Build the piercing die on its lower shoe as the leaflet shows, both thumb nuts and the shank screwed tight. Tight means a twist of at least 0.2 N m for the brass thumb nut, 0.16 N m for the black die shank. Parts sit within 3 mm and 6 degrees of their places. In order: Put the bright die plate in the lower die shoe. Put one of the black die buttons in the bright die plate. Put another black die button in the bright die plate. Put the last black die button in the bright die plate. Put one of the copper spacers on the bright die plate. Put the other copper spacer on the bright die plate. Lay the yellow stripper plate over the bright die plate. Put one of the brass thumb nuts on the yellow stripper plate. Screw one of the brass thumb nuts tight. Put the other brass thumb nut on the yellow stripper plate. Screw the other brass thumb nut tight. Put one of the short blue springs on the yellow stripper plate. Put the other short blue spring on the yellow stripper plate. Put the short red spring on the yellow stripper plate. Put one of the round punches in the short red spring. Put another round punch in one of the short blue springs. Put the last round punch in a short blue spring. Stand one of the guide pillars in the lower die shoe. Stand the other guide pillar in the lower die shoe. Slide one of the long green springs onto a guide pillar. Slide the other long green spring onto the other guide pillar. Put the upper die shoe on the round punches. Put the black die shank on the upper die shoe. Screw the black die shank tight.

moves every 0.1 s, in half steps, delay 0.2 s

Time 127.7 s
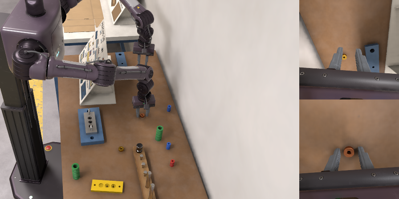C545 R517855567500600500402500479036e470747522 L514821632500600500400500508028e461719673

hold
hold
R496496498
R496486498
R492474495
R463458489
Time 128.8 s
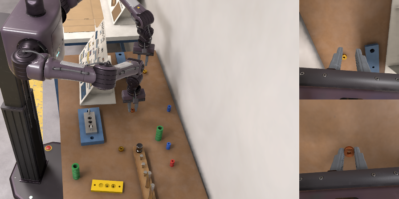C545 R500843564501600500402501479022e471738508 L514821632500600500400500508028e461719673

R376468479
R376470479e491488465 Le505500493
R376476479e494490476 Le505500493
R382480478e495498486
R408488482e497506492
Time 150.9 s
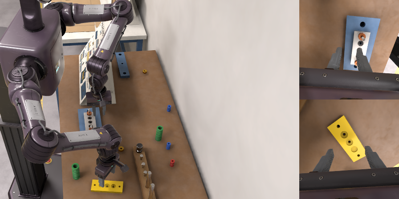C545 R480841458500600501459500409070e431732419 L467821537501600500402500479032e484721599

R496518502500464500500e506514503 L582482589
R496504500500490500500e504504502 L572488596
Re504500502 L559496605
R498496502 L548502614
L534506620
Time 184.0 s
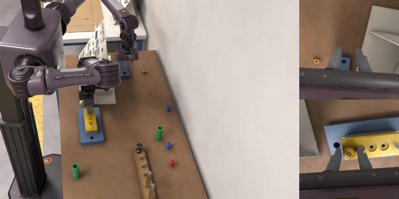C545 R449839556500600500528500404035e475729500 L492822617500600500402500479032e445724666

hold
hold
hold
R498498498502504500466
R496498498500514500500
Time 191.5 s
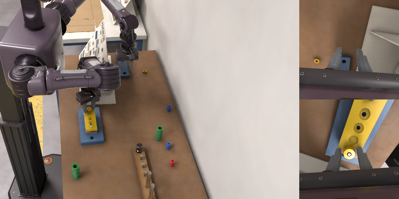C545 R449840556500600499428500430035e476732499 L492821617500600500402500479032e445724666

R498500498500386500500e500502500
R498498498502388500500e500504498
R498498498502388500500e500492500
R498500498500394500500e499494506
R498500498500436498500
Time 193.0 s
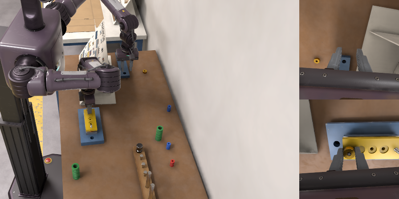C545 R449839556500600500517500402025e476733498 L492821617500600500402500479032e445724666

R498498498500612500500
R498500498500614500500e499516492
R498500498500614500500e500500500
R498500498500612500500e500492504
R498498498500614500500e500500500
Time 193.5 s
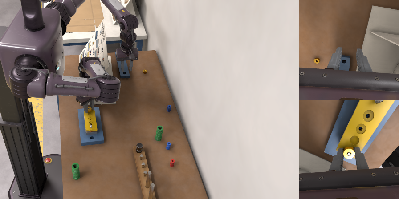C545 R449839556500600500421500439025e476742494 L492821617500600500402500479032e444724666

R498498498500614500500e500498502
R498498498500612500500e500502500
R498498498500612500500
R498498498500606500500
R498498498500566500500e498514496
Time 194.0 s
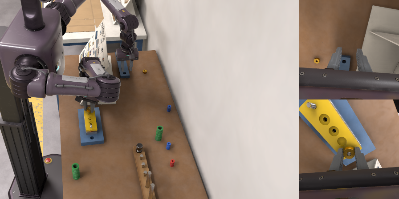C545 R449840556500600500409500541025e476742494 L492821617500600500402500479032e445724666

hold
hold
R496498498500500500500
hold
R496498498500500500510
R496498498500496500500
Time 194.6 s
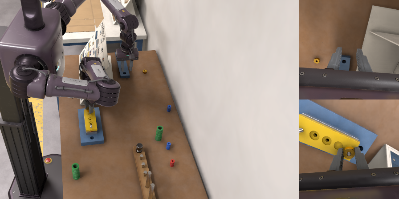C545 R449840556500600500432500574025e475745493 L492821617500600500402500479032e445724666

R496498498500484500500
R498498498500446500500
R500500498500408500500
R498500498500390500500e503466514
R498498498500388500500
R498498498500388500500
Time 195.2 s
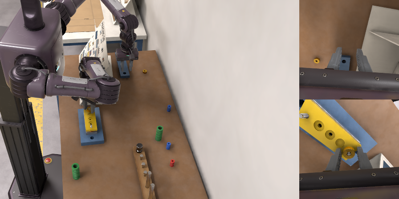C545 R449840556500600500409500542035e476742494 L492821617500600500402500479032e445724666

R498500498500388500500e500462518
R498500498500386500500
R498498498500386500500
R498498498502388500500e499482506
R498498498502388500500e500492500
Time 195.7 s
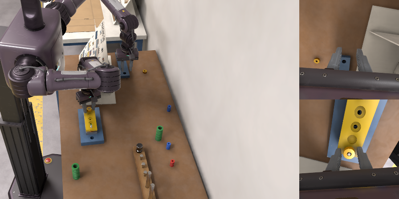C545 R449840556500600499421500439035e476732499 L492821617500600500402500479032e445724666

R498498496500388500500e500500500
R498500498500386500500e500498500
R498500500500386500500e500500500
R498498500500396500500e500494502
R498498498502436500500
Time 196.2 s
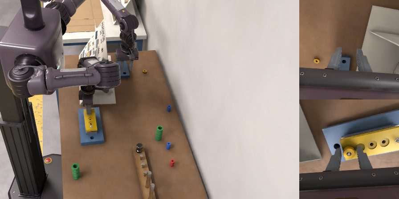C545 R449840556500600500518500402035e475729501 L492822617500600500402500479032e445724666

R498500496502478500500
hold
R498498498
R498498500500502500465
R498500498500504500500
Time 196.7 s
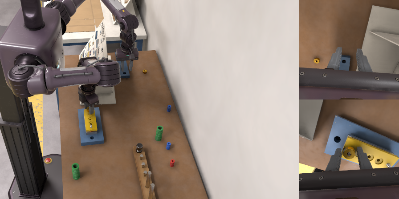C545 R449840556500600500564500423035e475728501 L492821617500600500402500479032e445723666

R498500498500514500500
R498498498500554500500
R498498498500594498500
R498498498500610498500
R498498498500612500500
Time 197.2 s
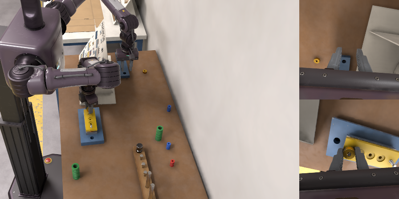C545 R449840556500600500547500412025e476730499 L492821617500600500402500479032e445723666

R498498498500612500500
R498498498500614500500
R498498498500614500500e500512496
R498498498500612500500e500500502
R498498498500612500500e500498502
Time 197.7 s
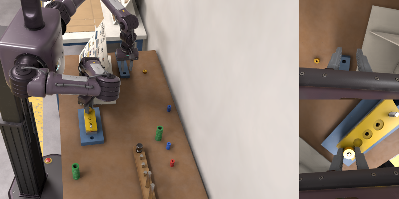C545 R449840556500600500445500417025e476742494 L492821617500600500402500479032e445723666

R498498498500614500500e500504498
R498498498500614500500e500496502
R498498498500612500500e500500500
R498498498500612500500
R498498498500606500500e498518494
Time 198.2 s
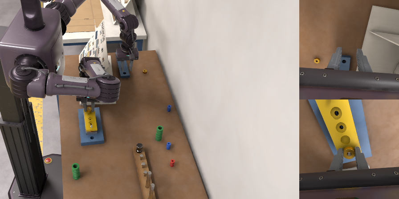C545 R449840556500600500401500511025e476742495 L492821617500600500402500479032e445724666

R498498498500566500500
hold
hold
hold
R498498498500496500510
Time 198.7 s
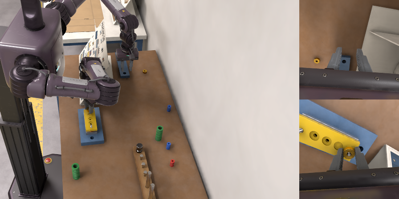C545 R449840556500600500432500574025e475745493 L492821617500600500402500479032e445724666

R498498498500486500509
R498498498500446500500e503478508
R498498498500406500500
R498498498500390500500e503464514
R498498498502388500500
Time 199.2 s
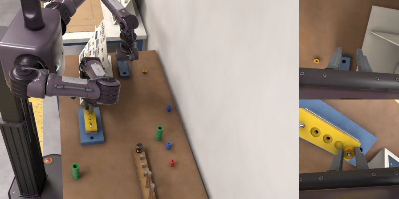C545 R449840556500600499419500559025e476743494 L492821617500600500402500479032e445724666

R496498498502386500500e502458518
R496500498500386500500
R498498498500388500500
R498498498500388500500e499480508
R498500498500388500500e499494506
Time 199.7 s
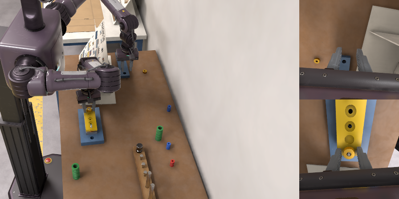C545 R449840556500600500410500457034e476732499 L492821617500600500402500479032e444724666

R498500498500388500500e500502500
R498498498502386500500e500504498
R498498498502386500500e500496500
R498500498500388500500e500500502
R498500500500396500500e500502502
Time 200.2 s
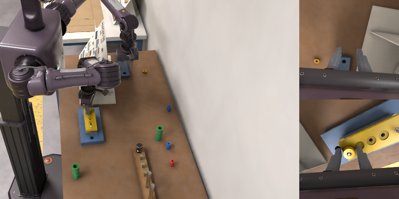C545 R449840556500600500496500400034e475730500 L492821617500600500402500479032e444724666

R498498500500436500500 Le502506500
R498498498502478500500
hold
hold
R498498498500504498466
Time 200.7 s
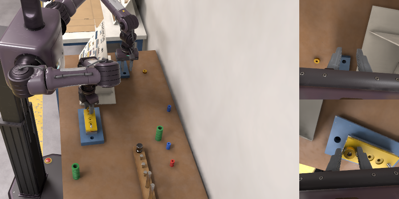C545 R449840556500600500563500423034e475729501 L492822617500600500402500479032e445724666

R498498498500516498500
R498500498500554500500
R498500498500592500500
R498500496500610500500
R498500498500614500500e501538484
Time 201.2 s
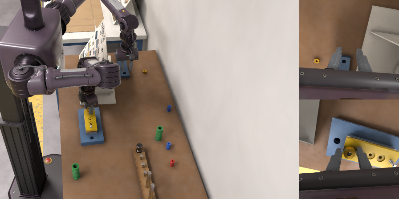C545 R449840556500600500547500412029e476731499 L492821617500600500402500479032e445724666

R498500498500614500500
R498500498500612500500
R498500498500612500500e498520494
R498500498500612500500e500502498
R498500498500614500500e500500500
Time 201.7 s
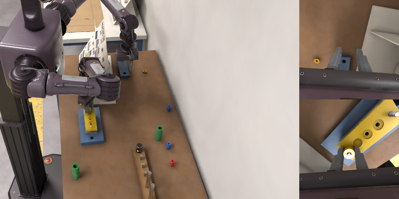C545 R449840556500600500436500423024e476742494 L492821617500600500402500479032e444725666

R498500498500614500500e500502500
R498500498500612500500e500502500
R498500498500612500500e500498502
R498500498500614500500
R498500498500606500500
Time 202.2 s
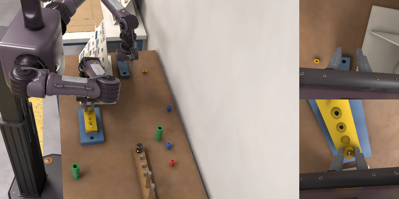C545 R449840556500600500401500510024e476742494 L492821617500600500402500479032e445724666

R498500498500564500500e498518494
R498500498500522500500
hold
hold
R498500498500494500511
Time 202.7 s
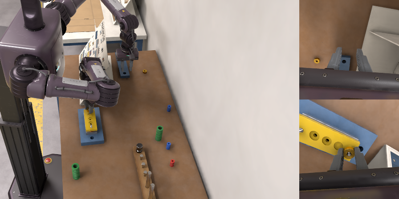C545 R449840556500600500433500574024e475746493 L492821617500600500402500479032e444724666

R498500498500484500500
R498500498500446500500
R498500498500408500500e503472512
R498500498500390500500
R496498498500386500500e503458516
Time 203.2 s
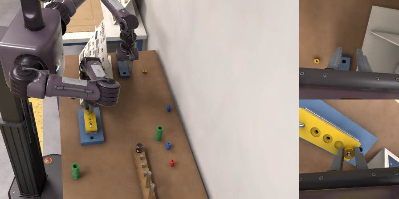C545 R449840556500600500419500559024e475744493 L492821617500600500402500479032e444724666

R496498498500386500500
R498498498500388500500
R498498498500388500500
R498498498500386500500e498458518
R498498500502386500500e499478508
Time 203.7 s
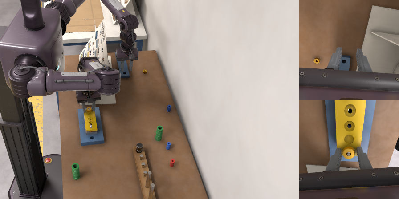C545 R449840556500600499409500457035e476734498 L492821617500600500402500479032e445724666

R498500498500388500500e500496500
R498500498500388500500e500500500
R498498498500386500500e501502494
R498498498500386500500e500498500
R498500498500396500500e502502496
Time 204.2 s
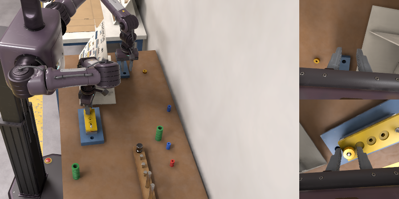C545 R449840556500600500496500400035e475730501 L492822617500600500402500479032e445724666

R498498500502436500500e501512494
R498500498500478500500
hold
hold
R498498498502506500466
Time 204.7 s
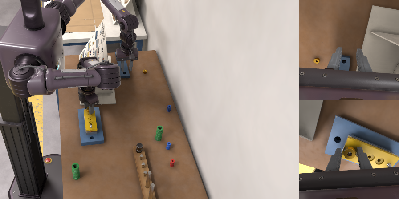C545 R449840556500600500564500423035e476731500 L492821617500600500402500479032e445724666

R498498498502514500500
R498500498500546500500
R498500498500580500500
R498500498500594500500
R498498498500598500500
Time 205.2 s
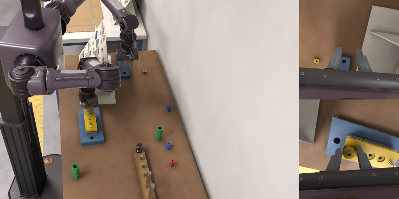C545 R449840556500600500549500413028e476733498 L492821617500600500402500479032e445724666

R498498498500598500500
R498498498500596500500e497526492
R498498498500596500500e498518496
R498498498500598500500e498502504
R498498498500598500500
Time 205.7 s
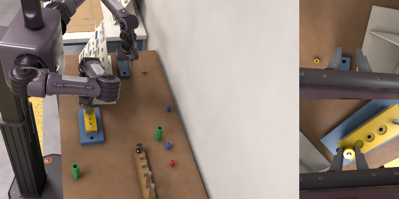C545 R449840556500600500460500408025e476742494 L492821617500600500402500479032e445724666

R498498498500596500500e500494504
R498498498500596500500
R498500498500590500500e500504498
R498498498500556500500
hold
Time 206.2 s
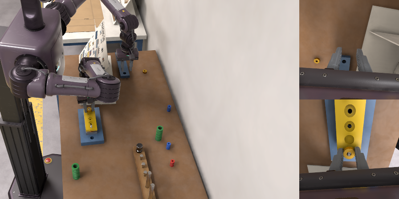C545 R449840556500600500403500478025e476743494 L492821617500600500402500479032e444725666

hold
R498498498500500500500
R498498498500506500500
R498498498500528500500e500496502
R498498498500546500500e501486508
